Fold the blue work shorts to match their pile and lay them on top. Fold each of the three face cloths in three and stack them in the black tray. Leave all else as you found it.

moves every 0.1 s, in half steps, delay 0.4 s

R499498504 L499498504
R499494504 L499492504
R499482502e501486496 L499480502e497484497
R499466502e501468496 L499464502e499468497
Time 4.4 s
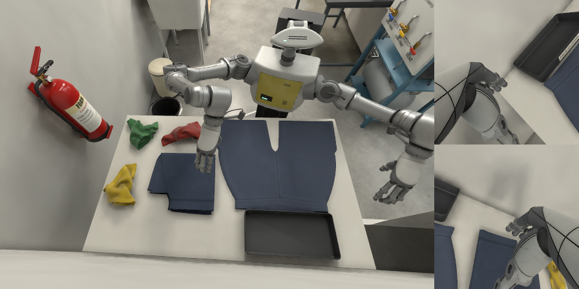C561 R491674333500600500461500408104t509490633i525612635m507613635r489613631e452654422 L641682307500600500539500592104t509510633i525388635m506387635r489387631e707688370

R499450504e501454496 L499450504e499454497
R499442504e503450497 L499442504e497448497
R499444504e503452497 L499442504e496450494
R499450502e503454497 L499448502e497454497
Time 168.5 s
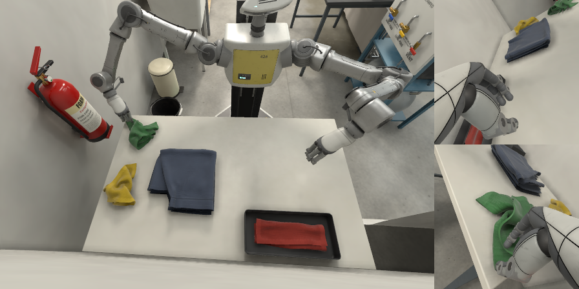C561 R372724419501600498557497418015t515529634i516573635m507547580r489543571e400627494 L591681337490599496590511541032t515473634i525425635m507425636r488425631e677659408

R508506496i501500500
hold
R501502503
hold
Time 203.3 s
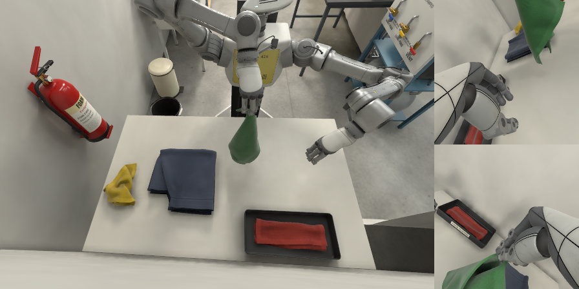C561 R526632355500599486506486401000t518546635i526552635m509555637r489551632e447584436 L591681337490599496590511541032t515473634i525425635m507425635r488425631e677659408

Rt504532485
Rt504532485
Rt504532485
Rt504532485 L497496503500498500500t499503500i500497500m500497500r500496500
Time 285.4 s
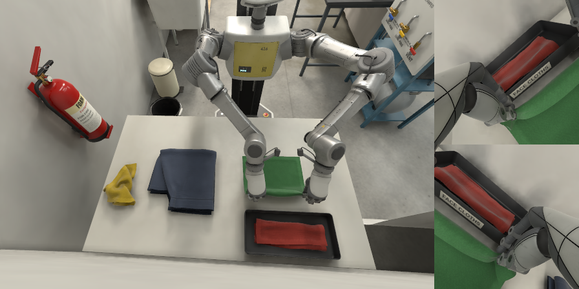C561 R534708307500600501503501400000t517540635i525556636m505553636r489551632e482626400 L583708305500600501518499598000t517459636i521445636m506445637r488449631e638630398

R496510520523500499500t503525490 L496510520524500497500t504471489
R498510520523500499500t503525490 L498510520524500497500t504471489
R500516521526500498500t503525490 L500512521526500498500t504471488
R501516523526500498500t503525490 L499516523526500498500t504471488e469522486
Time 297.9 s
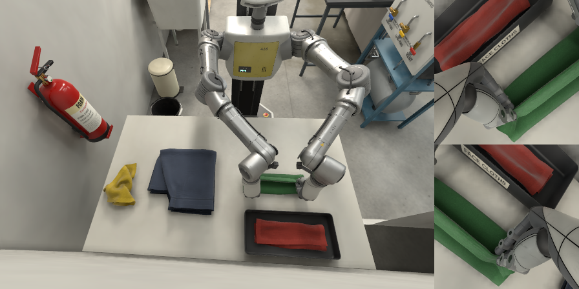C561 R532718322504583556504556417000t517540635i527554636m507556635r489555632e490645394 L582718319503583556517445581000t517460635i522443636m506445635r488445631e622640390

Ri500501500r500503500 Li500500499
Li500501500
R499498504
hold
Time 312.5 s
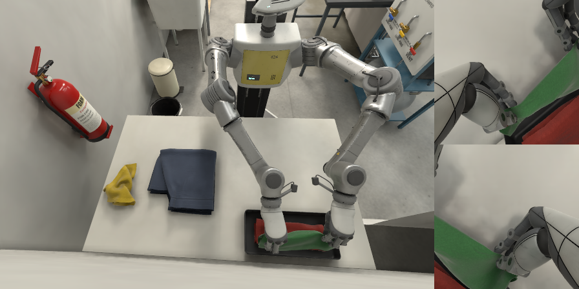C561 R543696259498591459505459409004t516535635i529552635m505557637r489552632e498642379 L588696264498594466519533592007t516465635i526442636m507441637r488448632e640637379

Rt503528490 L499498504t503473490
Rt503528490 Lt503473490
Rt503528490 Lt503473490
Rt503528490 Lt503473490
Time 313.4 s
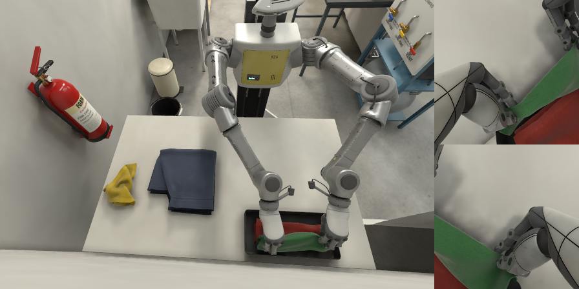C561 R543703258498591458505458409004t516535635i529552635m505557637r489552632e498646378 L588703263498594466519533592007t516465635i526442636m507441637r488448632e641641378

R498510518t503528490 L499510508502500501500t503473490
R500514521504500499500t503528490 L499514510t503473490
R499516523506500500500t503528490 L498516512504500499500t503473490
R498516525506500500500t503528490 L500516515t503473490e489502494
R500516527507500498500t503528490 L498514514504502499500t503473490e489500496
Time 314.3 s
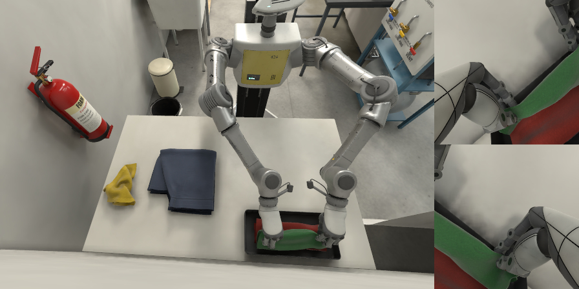C561 R543708265498593463505463407004t516535635i529552635m505557637r489552632e494644379 L588708266498595469520531593007t516465635i526442636m507441636r488448632e641642378

R498516525511500499500t503528490 L500516515504500499500t503473490
R499514523511500499500t503528490 L500514513506500500500t503473490
R500512521509500499500t503528490e508498501 L500514513t503473490
R499508516506500500500t503528490e510498501 L499510510504500499500t503473490
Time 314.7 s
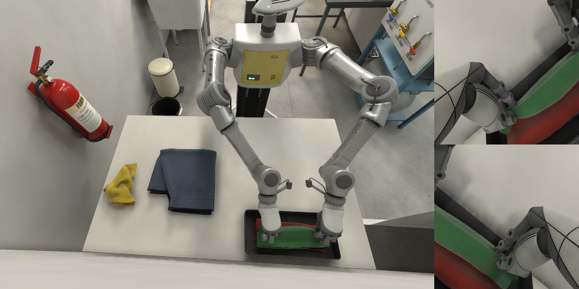C561 R543712269498595469505469405003t516535635i529552635m505557637r489552632e493642379 L589712269498596472520528594007t516465635i526443636m507441636r488448632e643642378

R498506514506500500500t503528490 L499506508t503473491
Rt503528490 L498500506t503473491
Rt503529490 Lt503473490
Rt503529490 Lt503472490i496515494m499511496
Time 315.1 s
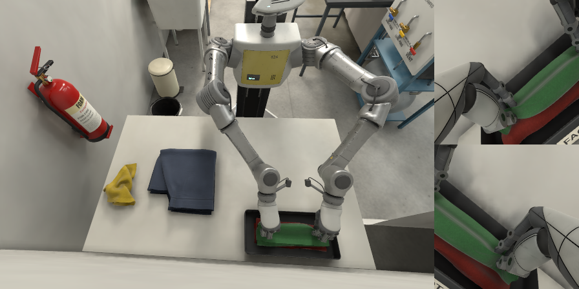C561 R544715273499597474505475403003t516534635i529551635m505557637r489552632e493640380 L589715271498597475520524595007t516465635i526443636m507441636r488448632e643643378

Rt503529490 Lt503472490
R499498504t503527490i493489495m501490495r500501500 L499498504t503474490i496514494m500510495r500500499
R500498506t502517494i495498498m501499497r500508501 L498498506t502484494i497504497m500501497r500493500
R499498508t500500498i498514501m501513499r500517501 L499498508t499500498i499489500m500489499r500481501
R498498508498500499500t498490499i500521500m499519500r500521501 Lt498510499i500481500m500486498r501479501
R498498508t498487500i499521499m499516499r500513499 L500498506t498512500i499483499m500485499r501487499
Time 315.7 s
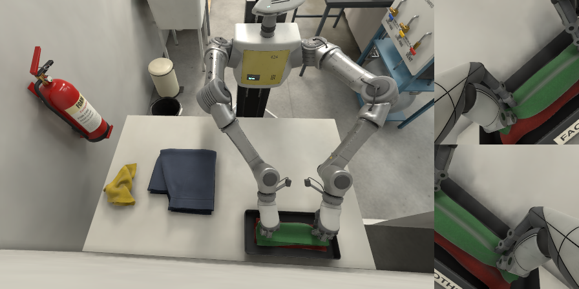C561 R543715274499597476504477403004t516534635i528552635m505557637r489552632e494640380 L589715271499597476520524595007t516465635i526443636m506441637r488448632e642642378

R498498508i499513499r500509499 L499498508t498510500m500491500r500492499
R499498508t499496500i499504500m500502499 L499498508t499503500i499498499m500497500r500496499
R499498508t500499500i500499500 L499498508i500501500
R499498508t500501500 L499498508
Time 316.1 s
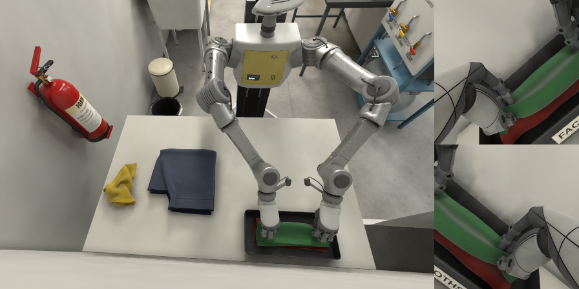C561 R544715275499597476505476403025t515530634i526570636m507573636r489571633e493640380 L589715272499597476520524595025t515470634i526428636m507429635r489428633e643642378

R499498508t500501500 L499498508
R499498508
R498498508 L498498508
R498498508
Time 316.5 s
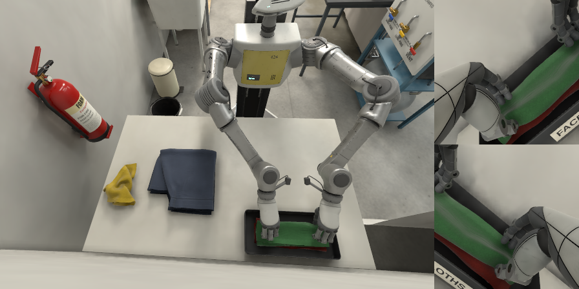C561 R544715276499597476504476403037t514524634i525577635m506577635r489577632e492639380 L589715273499597476520524595037t514476634i524423635m507423635r489423631e644642379

L498498506
hold
hold
R499492502 L499490504
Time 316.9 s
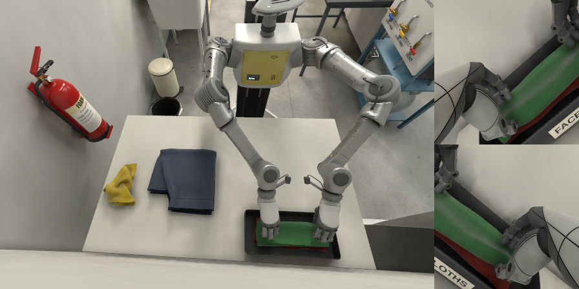C561 R544715277499597476505476403036t514525634i525577635m506577635r489577632e491639380 L589715274499597476520524595036t514476634i525423635m507423635r489423631e645642379

R499484504 L499484504
R499476504 L499474502
R497470503 L499470502
R497466501 L499466504e487476502
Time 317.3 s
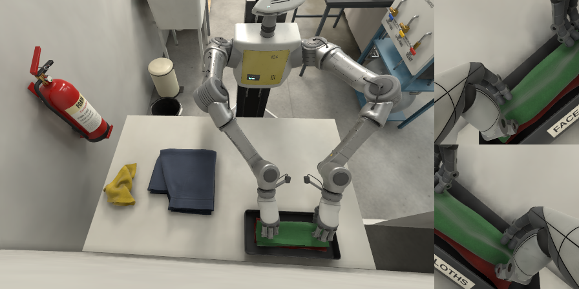C561 R544715277499597476505476403036t514525634i525577635m506577635r489577632e491639380 L589715274499597476520524595036t514476634i525423635m507423635r489423631e645642379

R499462504 L499464504
R500462506e511478506 L499462504
R498464508 L500462506
R499464510 L501462511
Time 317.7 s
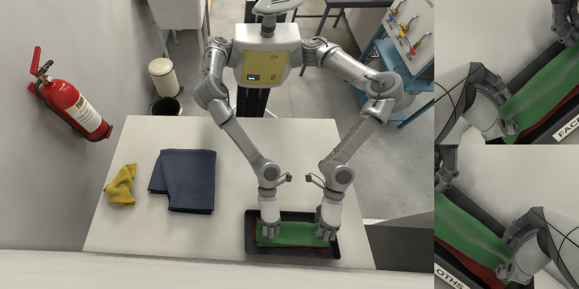C561 R544710277499597476504476403036t514525634i525577635m506577635r489577632e491635381 L589710274499597476520524595036t514476634i525423635m507423635r489423631e645638380

R498466512 L500464513
R500464513 L498466512
R498468512 L498468512
R498474512 L498474512
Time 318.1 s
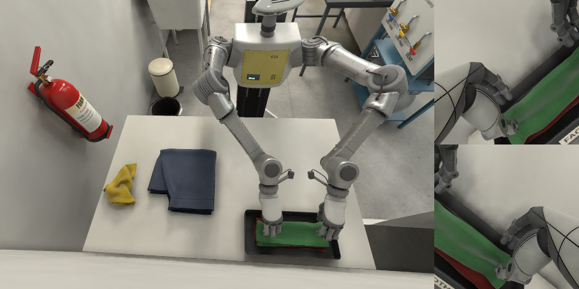C561 R544703278499597476504476403036t514525634i525577635m506577635r489577632e491630383 L589703275498597476520524595036t514476634i525423635m507423635r489423631e645632382

R499480510 L499480510
L500488506
R499496504
hold
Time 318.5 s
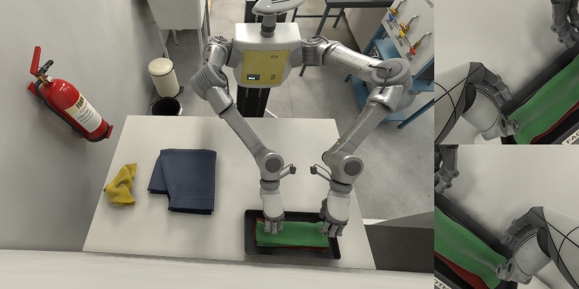C561 R544696280499597476504476403036t514525634i525577635m506577635r489577632e490625385 L589696277499597476520524595036t514476634i525423635m507423635r489423631e646628384

hold
R488488513500502500500t500502500i500499500m500499500r500497500 L500492513500502500500t500502500i500498500m500498500r500498500
R474478523502506501500t501504500i500496500m500496500e488478511 L503486522502504501500e504486508
R457466537503510499500t500506499i499498500m500499500r500497500e475464519 L507476532504508501500e510476516
R447458546505514497500t500501500i499500500m500499500e466458527 L511472539504510501500e517472520
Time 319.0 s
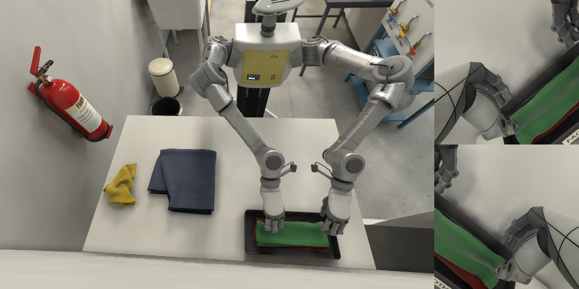C561 R544695280499597476505476403036t514525634i525577635m506577635r489577632e490624385 L589695278499597476520524595036t514476634i525423635m507423635r489423631e646627384

R436454549505516497500i499500500e456456532 L511470545506510502500
R431454551504516499500t500508498i500495499m500497499e456454534 L510470547506510500500
R427458552504518499500t500500501i501500500m500499500e457458537 L511472545506512500500
R427464550507520498500t500502500i501500500e457464537 L511472544506512500500
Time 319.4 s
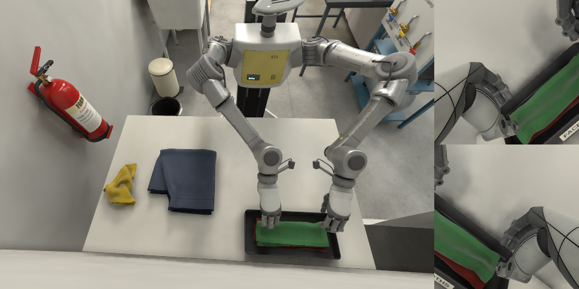C561 R538691285498597477500477403029t515529634i525574635m506575635r489574632e484617389 L590692282497597478523523595040t514477634i525421635m507421635r489421631e649622388

R426472548507520498500t500508498i500496499m500497499e452478531 L511478544504512501500
R424480547507520498500t500498500i500499500m500499500e441494527 L512482542504512501500
R420486546504522499500i500501501e441498525 L512486540504510499500
R419492543504524499500e452494527 L509488537503510499500
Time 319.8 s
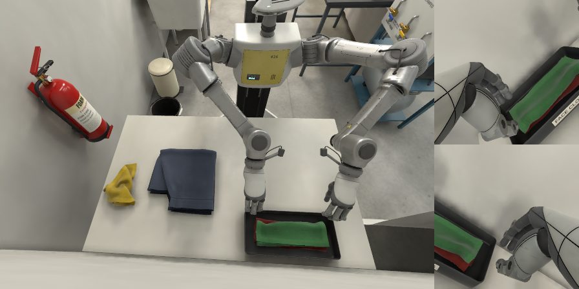C561 R524682295497598480488479403026t515531634i525573635m506574635r489573632e474607398 L593687291495598481531519593040t514477634i525421635m507421635r489421631e654616394

R417492543504526499500e459490529 L507488536503510499500
R415494544507526498500e463492530 L509492537503512499500
R415494542505528497500e454504527 L510492535503512499500
R413494542504530499500e448514523 L511492533502510501500
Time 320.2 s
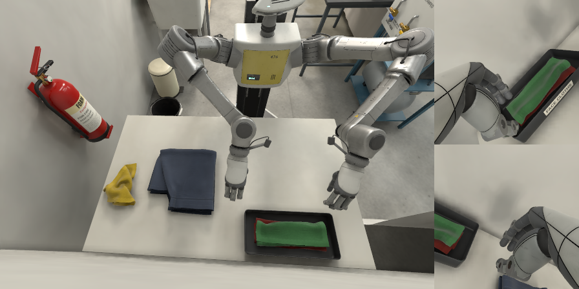C561 R509679304496599483473483405026t515530634i525572635m506572635r489573632e461605405 L595683299493598484538517591040t514477634i525421635m507421635r489421631e659612400

R409496540504532499500 L509492532502510501500
R409496540506532500500 L507494532501510498500
R410496538504532499500 L509494532501510498500
R413496537504530499500 L509494532503510499500
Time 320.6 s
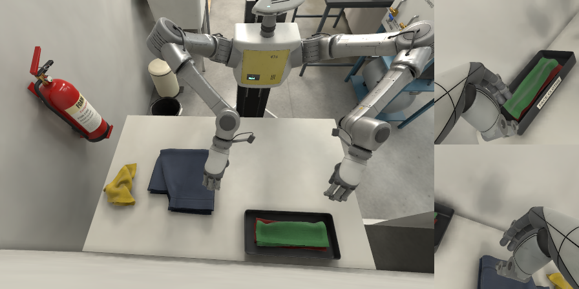C561 R492678313495599487455486412027t515529634i525573636m506572635r489573632e451605412 L597682306493599486545516588040t514477634i525421635m507421635r489421631e664610405

R411496536505530497500e457520524 L509494530502510501500
R409496536504530499500 L509494530500512500500
R407498533503530499500 L509494532501512498500
R412498533503530499500 L509492532503512499500
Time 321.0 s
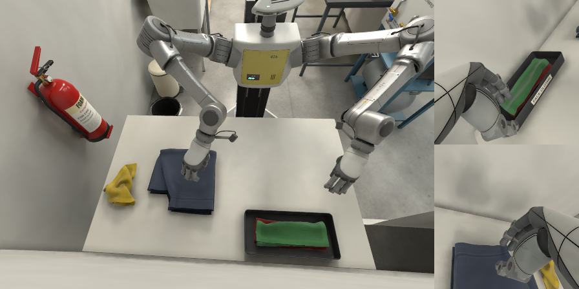C561 R474677320494599491437489423027t515529634i525573636m506572635r489573632e442606418 L599681312492599487551515584040t514477634i525421635m507421635r489421631e668609409

R414498531503530499500 L510492535503510499500
R415500529503528499500e469524517 L512492533503510499500
R416504528503526499500 L512492533502512501500
R414512527503526499500 L510490535502514501500
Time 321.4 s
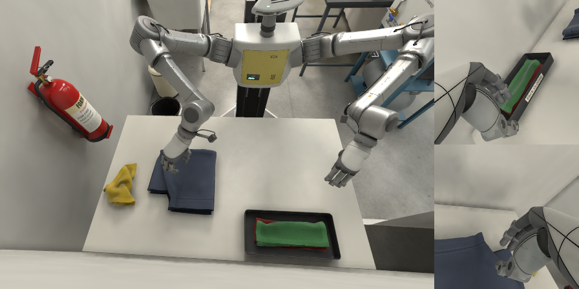C561 R455677327494600494422492438027t515529634i525573636m506572635r489573632e433609425 L601680318492599488558515580040t514477634i525421635m507421635r489421631e672610413

R414518525500526500500 L509490537501512498500
R416526526500526500500 L510490535501512498500
R416534526501526498500 L509490537503512499500e514504515
R417540524503526499500e478534503 L512490535503514499500e514504515
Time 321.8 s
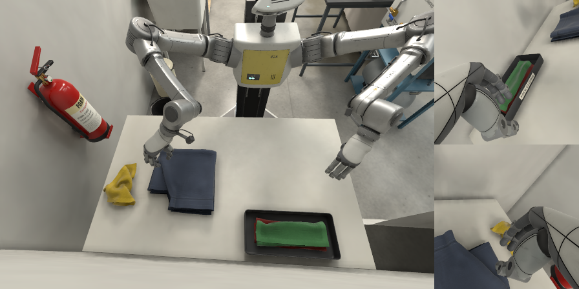C561 R438677333495600497411494454027t515529634i525573636m506572635r489573632e427613430 L603678324491599490564514575040t514477634i525421635m507421635r489421631e677611417

R417542522501526498500 L512490535503514499500
R417546522500526500500 L512490535503514499500
R424544520500526500500 L510490535503512499500
R431542518500524500500 L511490533503512499500
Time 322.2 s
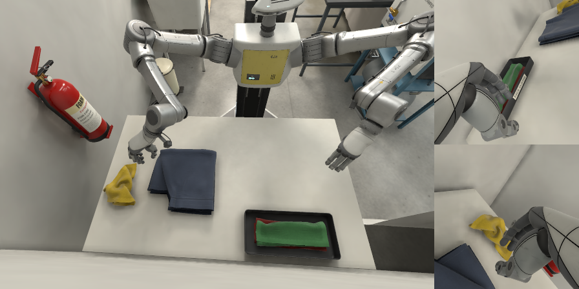C561 R420684338496600499404496471027t515529634i525573636m506572635r489573632e422619432 L605676331491599491571513570040t514477634i525421635m507421635r489421631e681612422

R445534514500518500500 L509492526501510498500
R459526510500512500500 L507494519501508498500
R477512505 L505496512
R492504504
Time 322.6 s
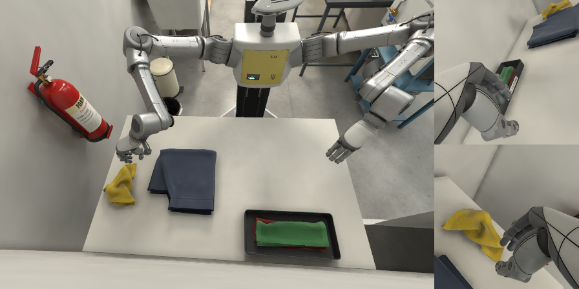C561 R404693342497600500401497489027t515529634i525573636m506573635r489573632e419625433 L607675338491599493577511563040t514477634i525421635m507421635r489421631e685614426

R501498503499502502500
hold
hold
hold
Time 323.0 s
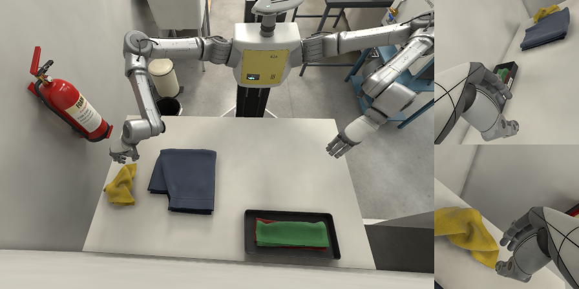C561 R397698343498600500400498497027t515529634i525573636m506573635r489573632e418627432 L608674341492599493580510559040t514477634i525421635m507421635r489421631e686615427

hold
R504496501
hold
hold
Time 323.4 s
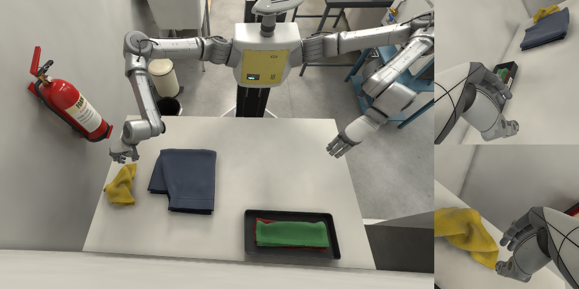C561 R396698343497600500400497498027t515529634i525573636m506573635r489573632e418627432 L608674341492599494580510559040t514477634i525421635m507421635r489421631e686615427

L501498503
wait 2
R499504502t500503500i500496500m500497500r500496500
R497510501499502502500t501504500i500494499m500496500r500494500
R493518502499504504500t501504500i500494499m500496500r500494500
R491526501499506504500t501504500i500495500m500496500r500494500
R489530503501506504500m500496500r500494500
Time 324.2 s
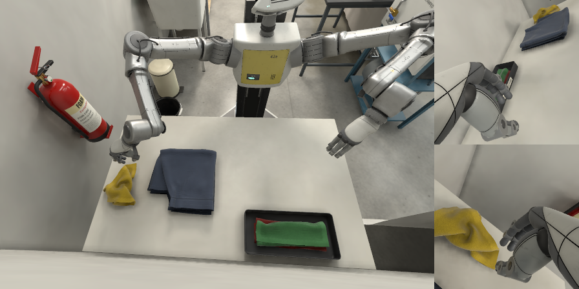C561 R397698343497600500400497498027t515529634i525573636m506572635r489573632e418627432 L608674341492599494580510559040t514477634i525421635m507421635r489421631e686615427

R489532501500506506500t500503500i500496500m500496500r500494500e502522482
R489532501500506506500t501503500i500495500m500496500r500494500e501522484
R491532501498506506500t501504500i500495500m500496500r500494500
R491532501499504504500i500495500m500496500r500495499
